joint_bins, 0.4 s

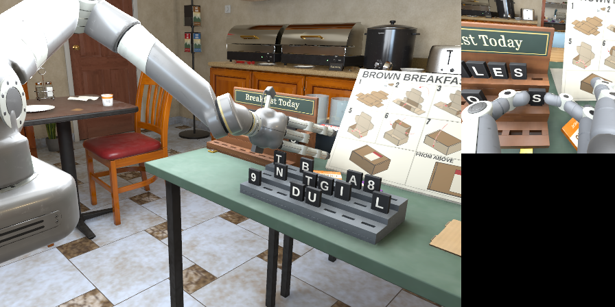R joints -45 64 -59 117 158 57 -50, 790 -52 87, 94 -11 -32, -11 -99 1, 24, tips 0 -27 158, 30 105 171, 0 21 160, -30 106 171. Torso joints 652. Base. Camera -73 -571 340, 72 63 -29, 66 -75 1

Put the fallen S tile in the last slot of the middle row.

128 129 128 128 128 128 128 60 128 121 128 128 131 126 128 136 128 128 130 127 128 128 128 128
